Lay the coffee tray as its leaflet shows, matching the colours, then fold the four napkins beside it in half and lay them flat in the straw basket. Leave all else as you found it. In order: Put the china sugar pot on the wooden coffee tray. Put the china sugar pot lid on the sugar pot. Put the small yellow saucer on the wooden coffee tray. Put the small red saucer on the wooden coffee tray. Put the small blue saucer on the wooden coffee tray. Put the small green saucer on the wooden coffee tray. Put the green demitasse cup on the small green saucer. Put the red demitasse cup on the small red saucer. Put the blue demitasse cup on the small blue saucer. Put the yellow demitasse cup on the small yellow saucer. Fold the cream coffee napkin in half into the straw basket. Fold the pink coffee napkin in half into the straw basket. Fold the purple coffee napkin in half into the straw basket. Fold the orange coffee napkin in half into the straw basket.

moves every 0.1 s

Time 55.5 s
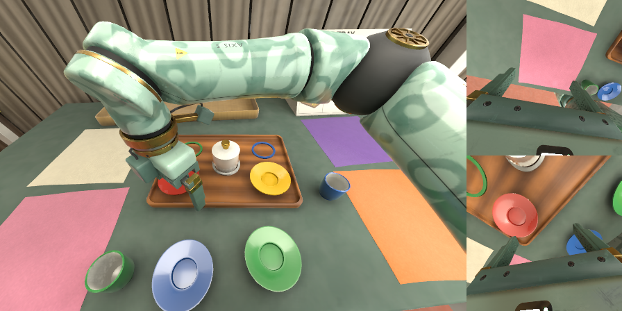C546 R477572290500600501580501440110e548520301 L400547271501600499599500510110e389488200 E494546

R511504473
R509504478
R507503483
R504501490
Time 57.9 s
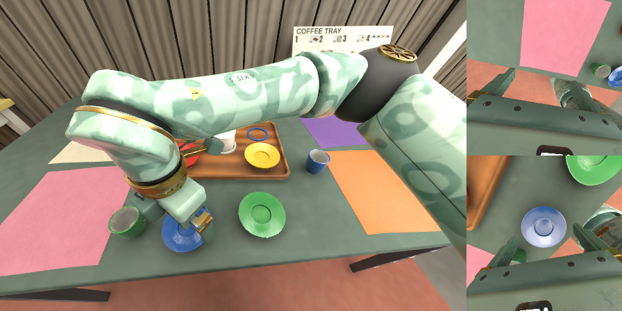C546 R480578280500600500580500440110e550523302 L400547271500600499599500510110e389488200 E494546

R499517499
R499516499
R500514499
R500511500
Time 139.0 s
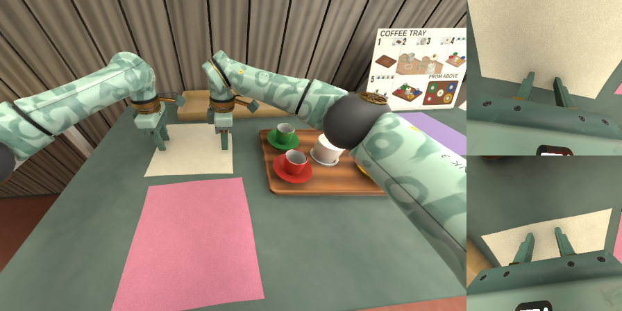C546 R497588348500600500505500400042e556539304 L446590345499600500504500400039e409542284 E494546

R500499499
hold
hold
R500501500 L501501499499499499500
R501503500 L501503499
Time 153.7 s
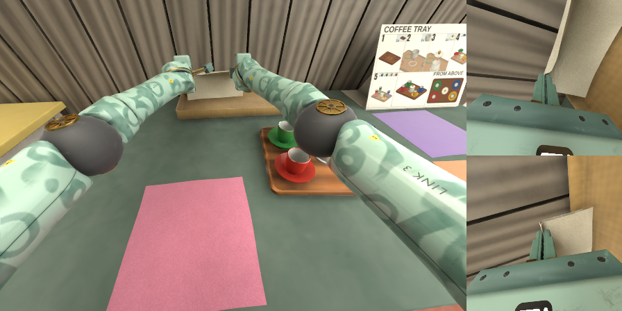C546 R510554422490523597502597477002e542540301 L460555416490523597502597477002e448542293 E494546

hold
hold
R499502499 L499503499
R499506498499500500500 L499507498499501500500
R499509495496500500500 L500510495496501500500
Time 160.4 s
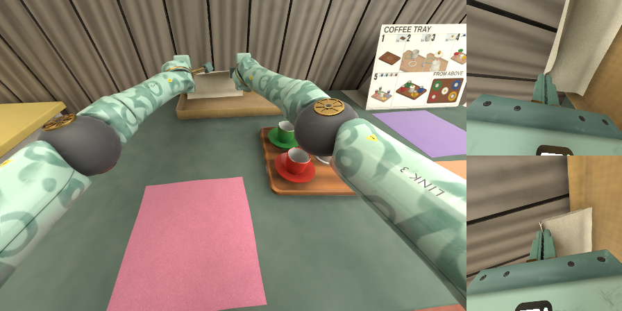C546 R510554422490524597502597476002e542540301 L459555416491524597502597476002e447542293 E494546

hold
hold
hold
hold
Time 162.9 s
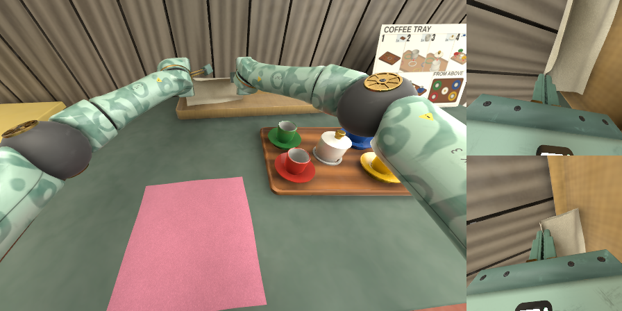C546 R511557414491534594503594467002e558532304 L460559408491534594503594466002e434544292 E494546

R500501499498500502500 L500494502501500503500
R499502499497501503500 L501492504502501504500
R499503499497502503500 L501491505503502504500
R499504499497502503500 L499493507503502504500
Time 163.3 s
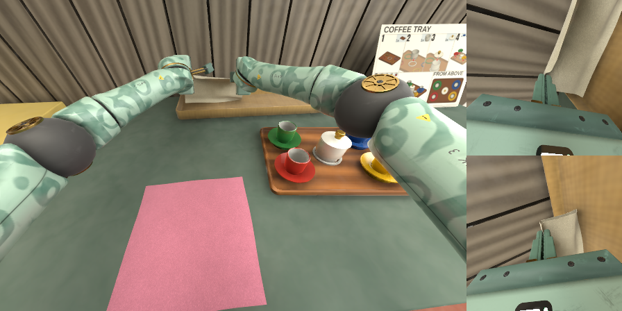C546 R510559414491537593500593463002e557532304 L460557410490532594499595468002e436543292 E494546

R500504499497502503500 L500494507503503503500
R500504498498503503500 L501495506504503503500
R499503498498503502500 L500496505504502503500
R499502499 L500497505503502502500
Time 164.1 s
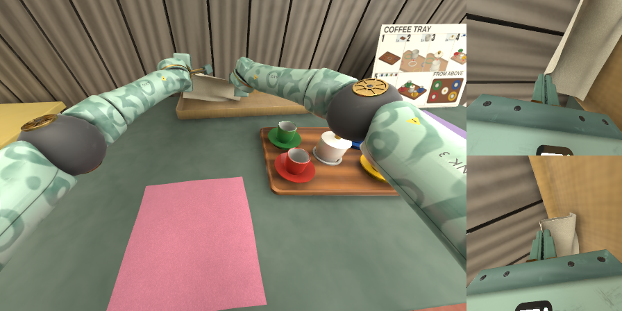C546 R510562413493541591493591458002e555534304 L460554415494524597491596475002e441542293 E494546

hold
hold
R500499499
L501498499
R502498500501500501500 L503496499
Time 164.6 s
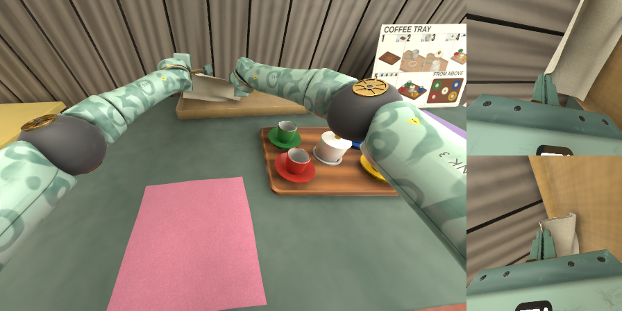C546 R510562413493541591493591458002e555534304 L460554415494524597491596475002e441542293 E494546

R504496502502499501500 L505492498501499501500
R506494504503498501500 L507489498501498502500
R507492504504498502500 L509487497501497502500
R509491505506498503500 L510486497502497502500
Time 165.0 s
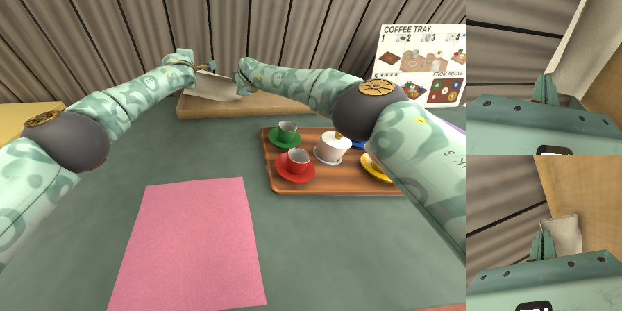C546 R512560415490537592492592462002e558534304 L463550414491523597490597476002e444540293 E494546

R509491506506498503500 L511486497502497502500
R508493506505498503500 L511486497502498502500
R508492506504498502500 L510485497502498502500
R507492505503499502500 L510484498502499502500
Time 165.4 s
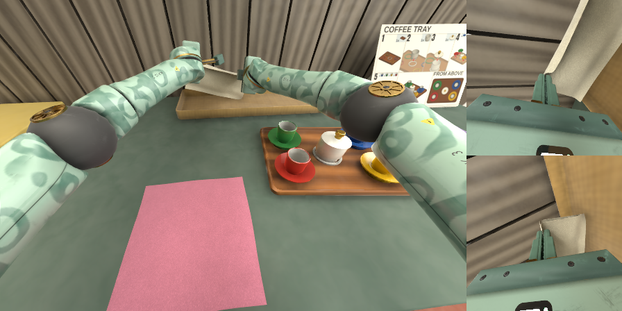C546 R516557418487530594489594468002e561535304 L467545413488520597488597478002e448538293 E494546

R507493504503499503500 L509484498502499503500
R505497500501500503500 L508489498
R504502495498500502500e508494500 L506495498500500502500
R501506489496501501500 L503502497499501502500
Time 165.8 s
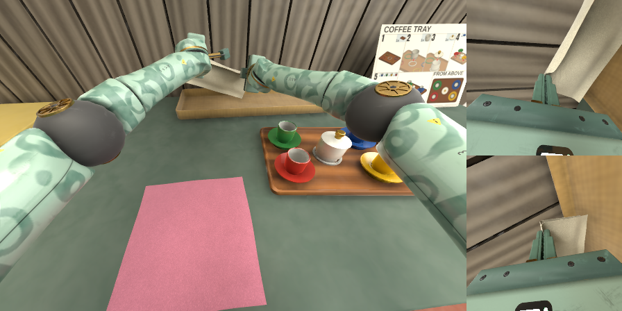C546 R518556419485528595486594470002e564534304 L471540413486518597485597480002e452536292 E494546

R500510486494501500500 L500507496498502501500
R499512487492501500500 L498509498497503500500
R499510490491502500500 L498509499497503500500
R499509491491502499500 L499508498497502500500
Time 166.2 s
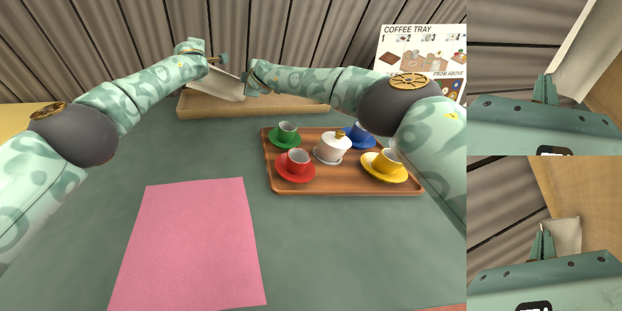C546 R518561413486538591484590460002e567532304 L471544412490522597483596476002e448537293 E494546

R498509491491501499500 L498509499497502500500e495499500
R499508491492501500500 L498508499497502500500
R499507492493501500500 L498507499498502500500
R499505493495501500500 L499506499498502500500
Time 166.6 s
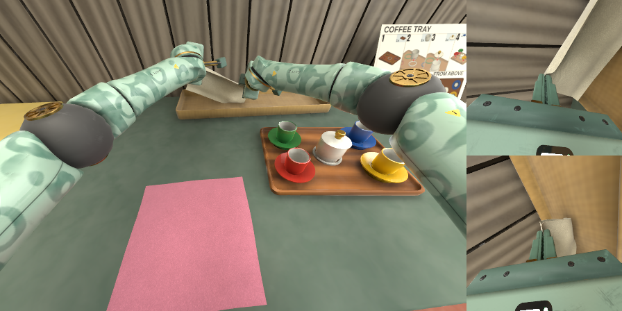C546 R517565410488549586484585449002e566531304 L470548412492526596482595473002e446538293 E494546

R498504494496500500500 L499504499
R500503497 L499502499
R500500499
R500499499
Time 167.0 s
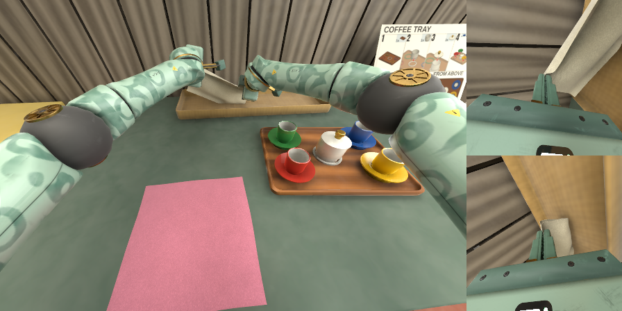C546 R517567409488552584484583446002e566531304 L470550412493527596482594472002e445538293 E494546

hold
hold
hold
hold
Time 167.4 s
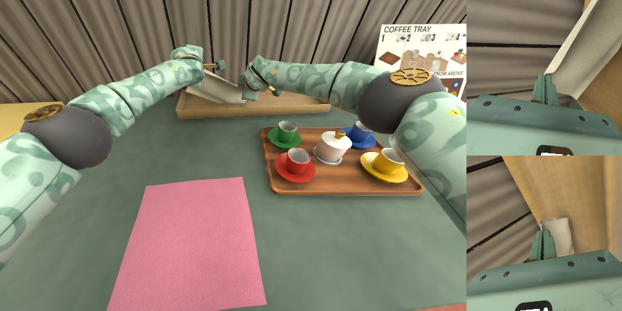C546 R517566409488552584484583446002e566530304 L470550412493527596482594472002e445538293 E494546

hold
hold
hold
R499503496496501500500 L500501499499501501500
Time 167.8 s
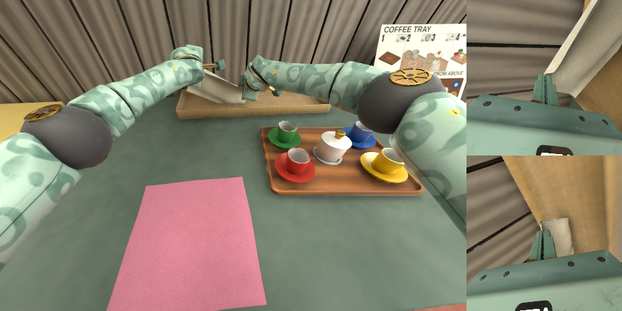C546 R517566409488552584484583447002e566530304 L470550412493527596482594472002e445538293 E494546

R498507492492501501500 L500503498498502501500
R496510489490501501500 L500505498498502501500
R496511487489501501500 L500506498497502502500
R497510488490501502500 L500506498497503502500
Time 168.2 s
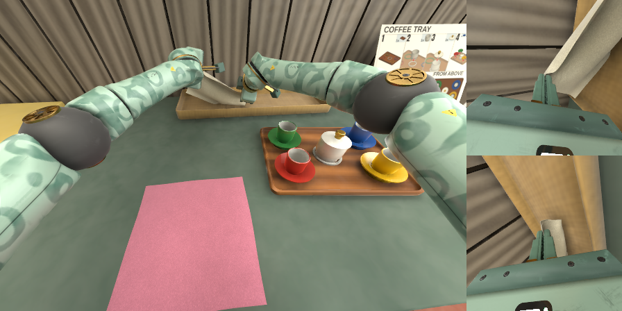C546 R516571405488563576482574436002e564530304 L470552412495531595479593469002e445539293 E494546

R497509490491501502500 L500504498498503502500
R497508491492501501500 L500503498
R498505493494501501500 L500502498499501501500
R499502496496500501500 L500501499
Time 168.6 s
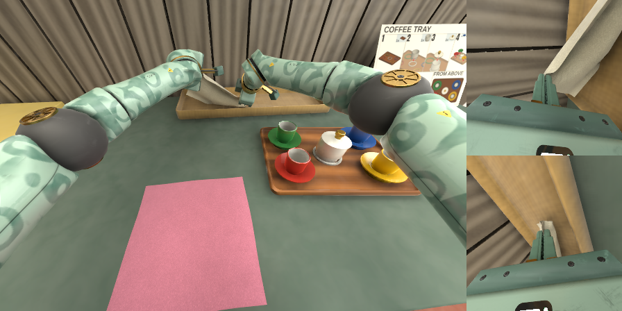C546 R514574401488571569480567428002e563531304 L470554411498533594476592468002e443539293 E494546

R500500498 L500499499
hold
hold
hold
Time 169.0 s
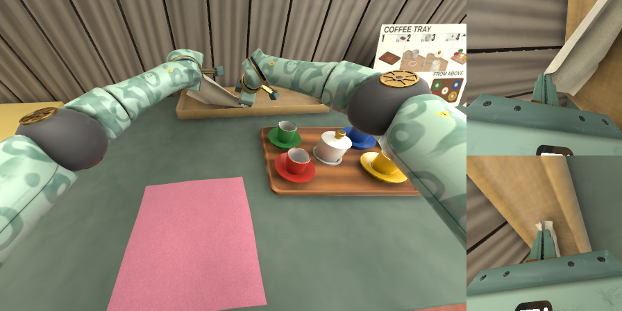C546 R514575401487573568479565427002e562531304 L470554411498533594476591467002e443539293 E494546

hold
hold
hold
hold
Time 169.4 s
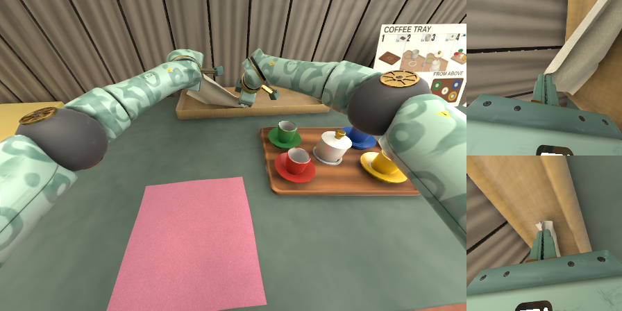C546 R514575401487573568479565427002e563531304 L470554411498533594476591467002e443539293 E494546

hold
hold
hold
hold
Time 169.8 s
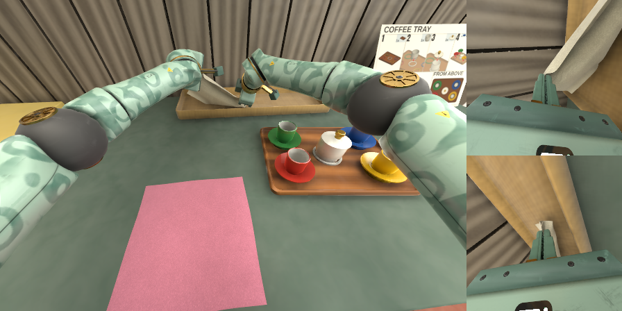C546 R514575401487573568479565427002e563531304 L470554411498533594476591467002e443539293 E494546

hold
hold
R501501498499499499500 L498504496497499499500
R501503497497498498500 L497508493494497498500
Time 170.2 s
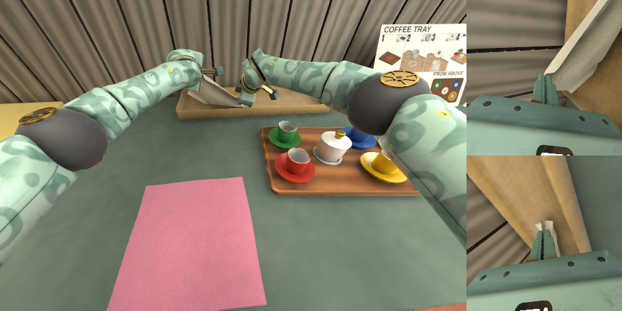C546 R514575401487573567480565426002e562531304 L470555411498534594476591466002e442539293 E494546

R501504496496498498500 L496510492493497498500
R501503496496498498500 L496511492493497499500
R501503496497498498500 L497509493493498499500
R500502497498499498500 L498507494495498499500
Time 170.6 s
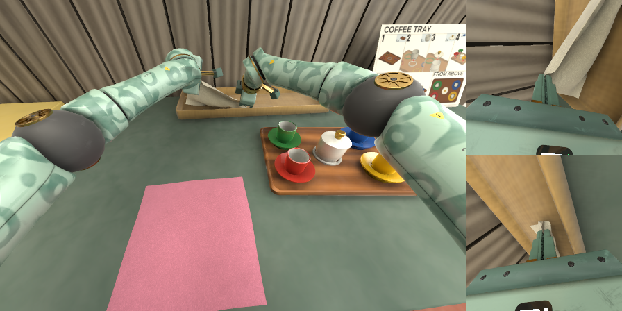C546 R515577399487577563485561422002e561532304 L468560407495545589481587455002e441540293 E494546

R500500498499499499500 L499503496497499499500
hold
R501499499
hold
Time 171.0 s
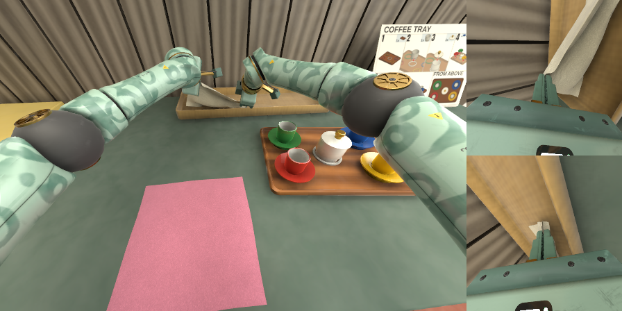C546 R515578399487578562486560421002e561532304 L468561407494547588482586452002e441540293 E494546

hold
R499500499500499498500 L502498502502502502500
R498501498501498496500 L504496505503505505500
R498502498501497495500 L506495507504507507500
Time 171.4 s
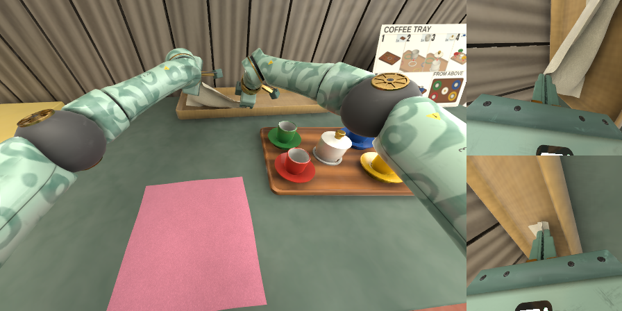C546 R514578399489578562489561421002e560532304 L469561408496545589477586455002e442540293 E494546

R498502497502496494500 L509493507505509508500
R497503497502495493500 L508493508505510508500
R498503498501496494500 L508494508505509507500
R498502497501496495500 L507495507505508506500
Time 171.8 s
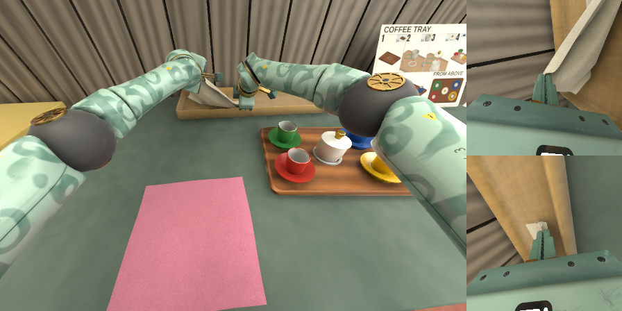C546 R513580398492577563500563422002e559532304 L472558412504539592462585465002e447540293 E494546

R498502497501497495500 L507496505504507505500
R498501498501498496500 L505496504503505504500
R498501499501498497500 L504497503502504504500
hold
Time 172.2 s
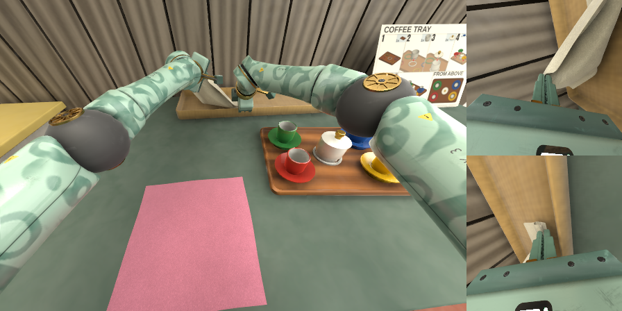C546 R512581398494577564506564424002e558532304 L474557414509536593454584472002e453539292 E494546

R500499499 L500498500
L500498500501500500500
L500499499
hold
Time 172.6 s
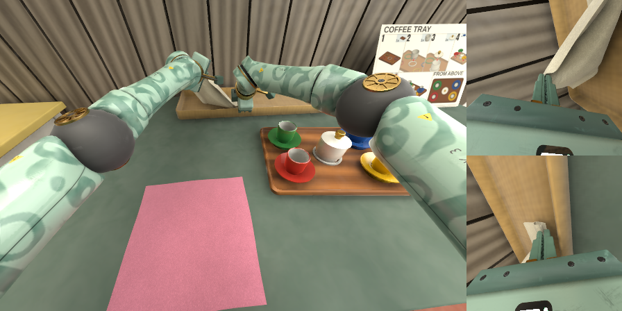C546 R512581398494577564507564424002e558532304 L475557414509535593452584474002e454539292 E494546

R500499499
hold
hold
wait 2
L500501496498500502500
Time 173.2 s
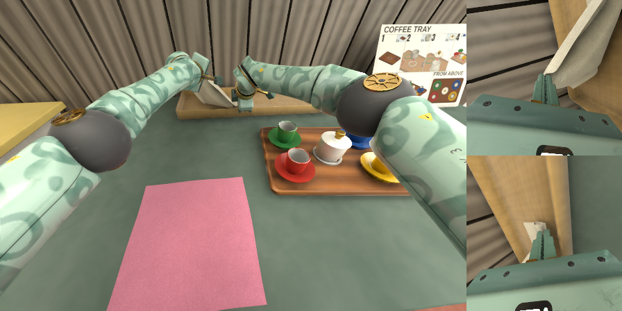C546 R512581398494577564507564424002e558532304 L475557414509535593452584474002e453539292 E494546

L499503491495499503500
L497505487494498504500
L497506486493498505500
L498507487493499505500
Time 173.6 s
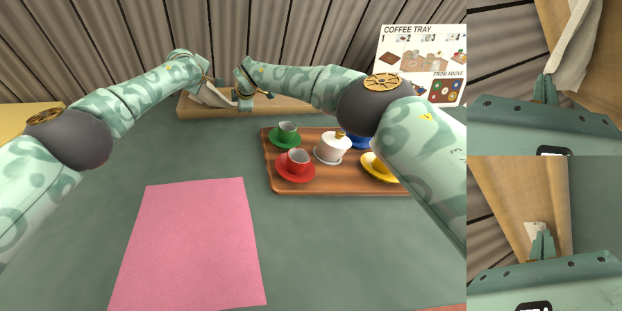C546 R512581398494577564507564424002e558532304 L474560410505543590448578465002e445539293 E494546

L498506489494499504500
L498505491495499503500
L499503492496499502500
L500501495
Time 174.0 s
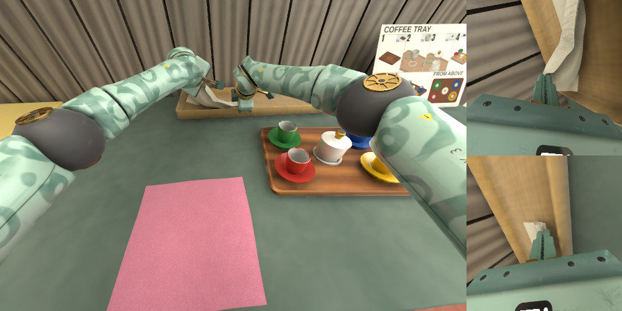C546 R512581398494577564507564424002e558532304 L473563406501550586445573459002e442539293 E494546

hold
L500499499500500501500
hold
hold
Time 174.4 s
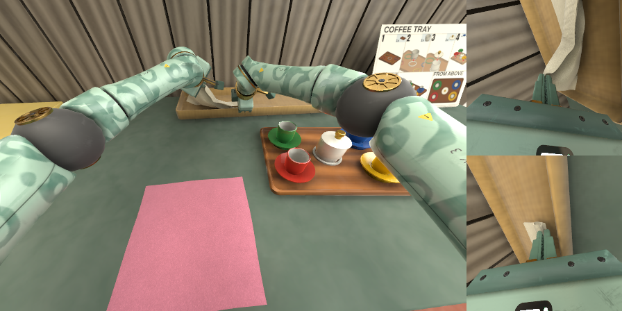C546 R512581398494577564507564424002e558532304 L473563405501551586445572458002e442539293 E494546

hold
hold
hold
hold
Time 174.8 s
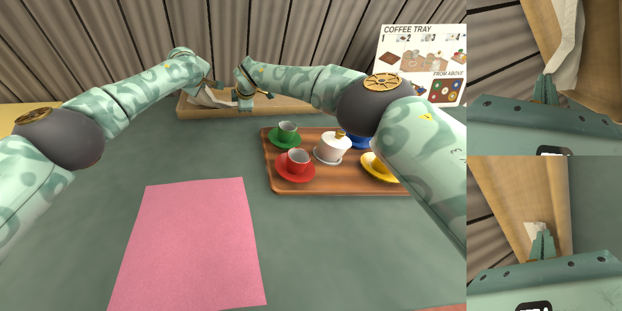C546 R512581398494577564507564424002e558532304 L473563405501551586445572458002e442539293 E494546

L500501495498497501500e501495500
L499503491496493501500
L497503488496491502500
L497504486495489503500
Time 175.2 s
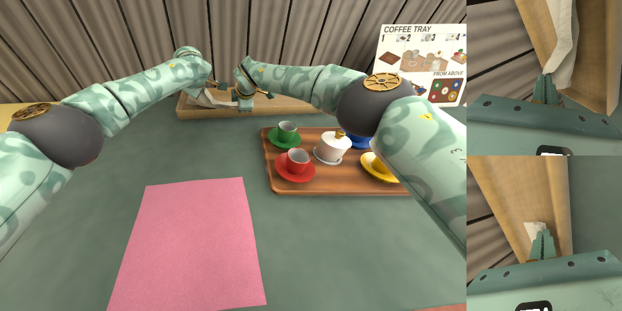C546 R512581398494577564507564424002e558532304 L472564402490555583448568449002e442538293 E494546

L497504486495489503500
L498503488495491503500
L498503490496493502500
L499502492497494501500
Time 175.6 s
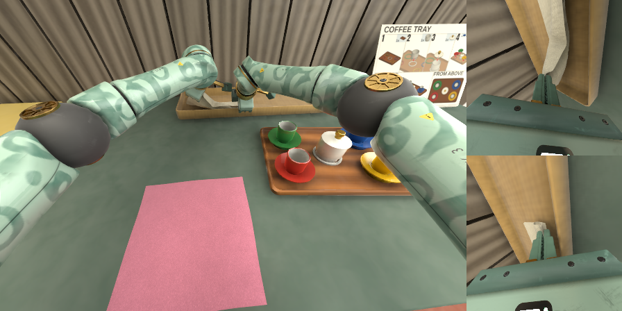C546 R512581398494576564507565424002e558532304 L471566397479559578453564439002e445537293 E494546

L500501495
L500499497500499501500
hold
L501499499
hold
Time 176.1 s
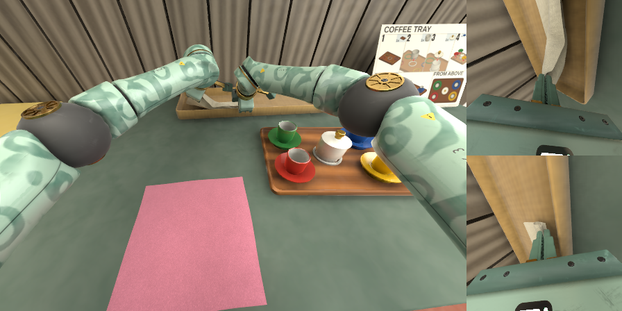C546 R512581398493576564508565424002e559532304 L471566396476560576454562437002e446537293 E494546

L500502498500498498500
L497506497499496495500
L495509496499494493500
L493511495498492491500
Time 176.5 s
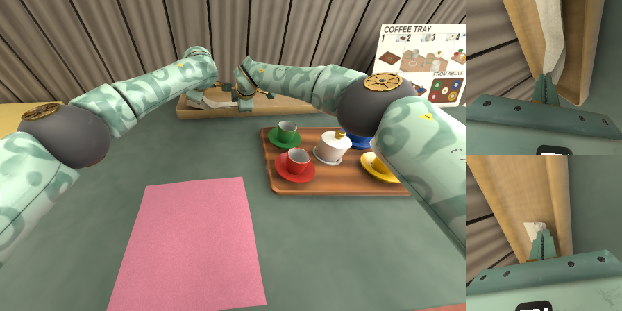C546 R512581398494577564507564424002e558532304 L469569395476563574462565434002e445538293 E494546

L493511495498492490500
L493511495498492491500
L493509495498493492500
L494507496498494492500
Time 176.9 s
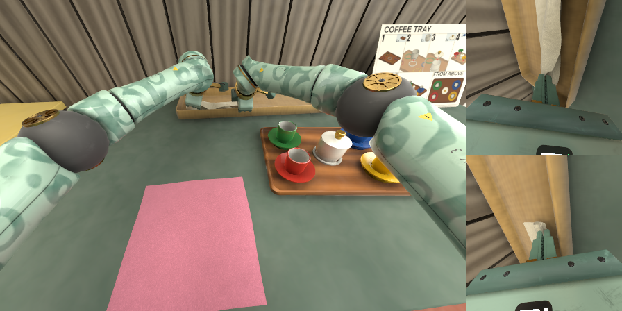C546 R512581398494577564507564424002e558532304 L466574393477568570480567428002e442540293 E494546

L496506496498495493500
L497505497499496495500
L498502498
hold
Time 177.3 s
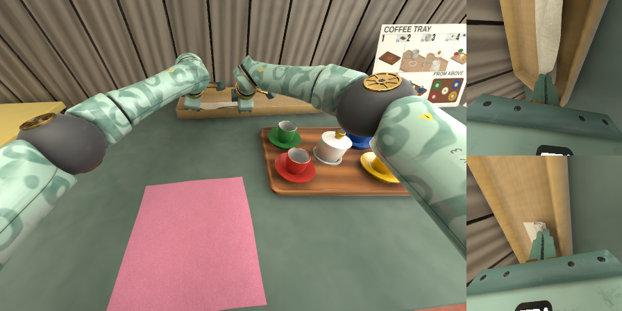C546 R512581398494577564507564424002e558532304 L465576392478571567489567426002e441541293 E494546

hold
hold
R502493501502500500500 L501497501502500496500
R505487503505499501500 L502494502503499492500
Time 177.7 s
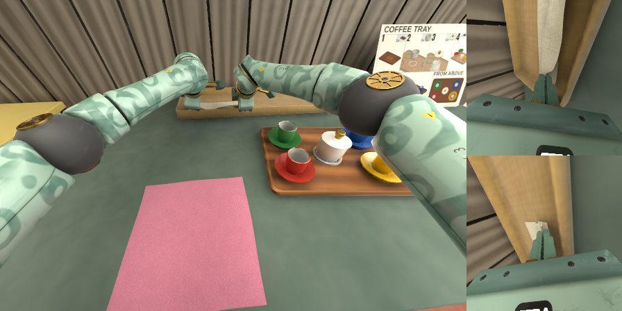C546 R513579398494575566507566425002e558531304 L465576393481570568492568427002e440541292 E494546

R507482503507499501500 L502492503505499490500
R510479505508500501500 L505491504506499488500
R514481506508500501500 L509490506506500489500
R519484507507500501500 L514491507506500492500
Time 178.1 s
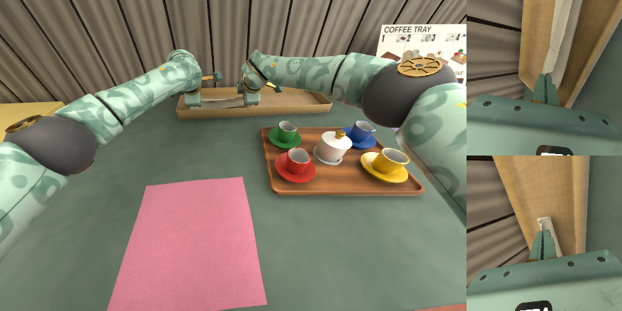C546 R518571401493567574507574433002e566527304 L468572395491567574504574433002e437542292 E494546

R525489508506500501500 L522493507506500496500
R527493507505500501500 L526494507505500499500
R527495507505500500500 L526495507505500500500
R524495506504500500500 L524495506504500501500
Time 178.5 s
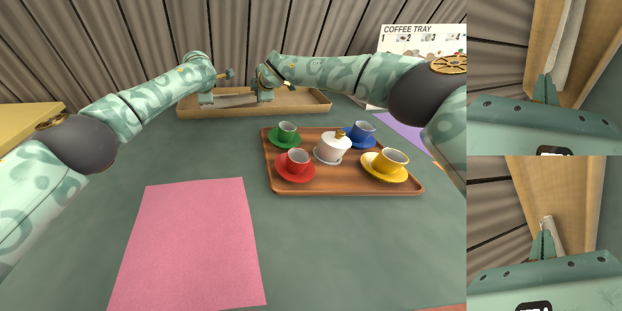C546 R530568404492561579506579439002e575526303 L479570399493561579506579439002e446542293 E494546

R520496505503500500500 L521496505504500501500
R518496505503500501500 L518496504
R514497504503500501500 L514497503503500500500
R511497502502500500500 L511498502
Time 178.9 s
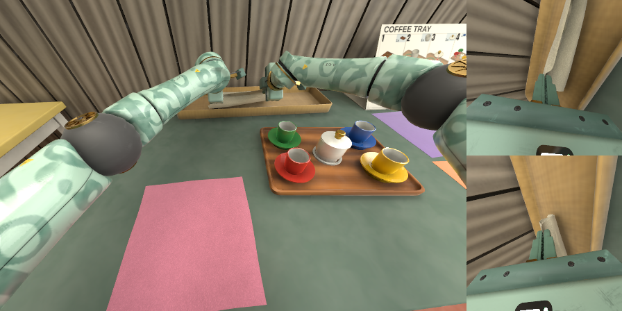C546 R537567406491558581505582443002e581527302 L486569401492558581505582443002e457541292 E494546

L506499500
R502498500
hold
hold
hold
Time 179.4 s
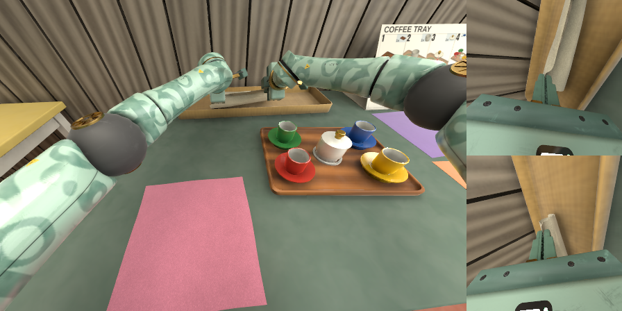C546 R538567407492557581505582443002e582527302 L487569401492558581505582443002e459540291 E494546

R494499500502500500500 L494498500501499500500
R486499501 L486498502503499500500
R480499502503500500500 L479498503503500500500e474501503
R476498503504500500500 L476498504504500500500e472500503
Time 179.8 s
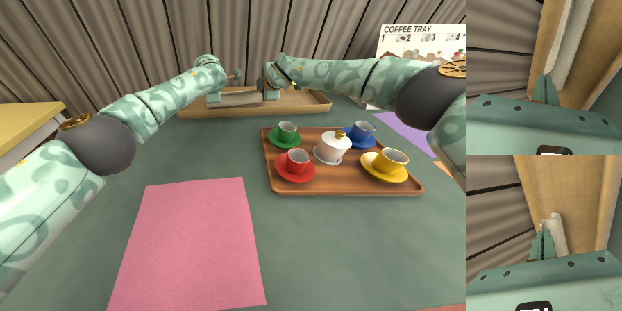C546 R532567407491555583505583445002e578528302 L482569402491555583506583445002e453541292 E494546

R474498504505500500500 L474497505505500500500
R473498506505500501500 L473498506505500501500
R475498507505500501500 L475498506504500501500
R478498506505500500500 L478498506504500500500
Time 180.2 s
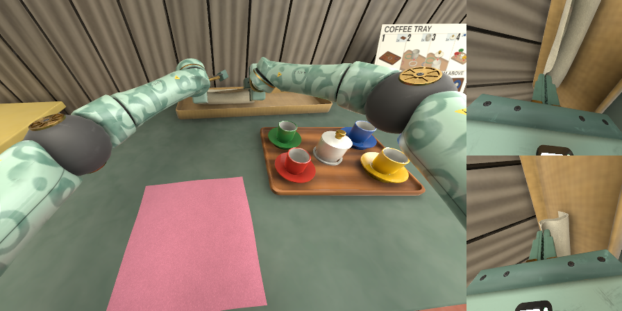C546 R522566410491550586505587450002e568531304 L472568404491550586505587450002e442542293 E494546

R481498504504500500500 L480498505504500500500
R483498504503500500500 L483498504504500500500
R487498503503500500500 L487498503503500500500
R490498502 L490499502502500501500
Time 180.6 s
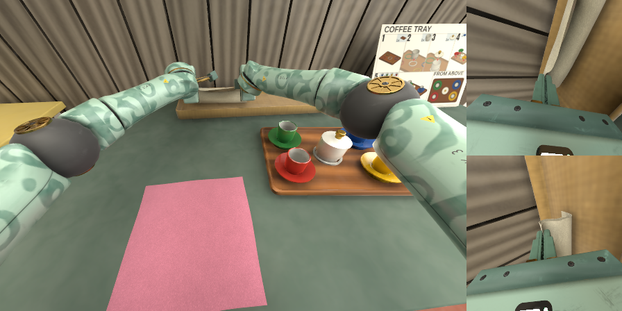C546 R514566412491545589505589455002e560533304 L463568407491545589505589455002e437543292 E494546

R494498501502500500500 L495499501
L498499500
hold
hold
